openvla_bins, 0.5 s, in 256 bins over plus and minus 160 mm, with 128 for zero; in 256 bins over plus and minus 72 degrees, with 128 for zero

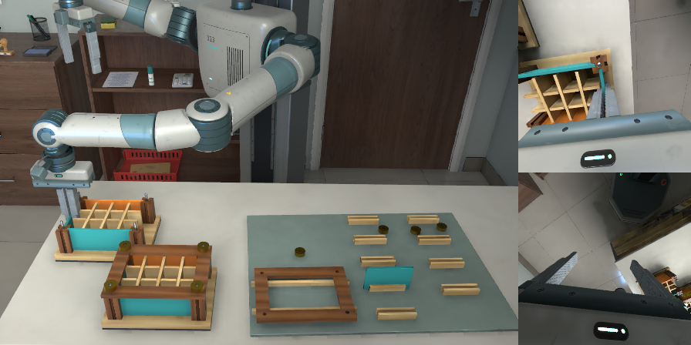R -516 -319 1438, -1 85 53, 77 34 -54, 128. L -456 124 1216, -2 85 53, -100 -2 0, 5. Base. Camera 801, 1 -85 -52

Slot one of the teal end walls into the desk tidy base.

128 128 128 128 128 128 255 128 136 133 128 128 128 1 128 128 128
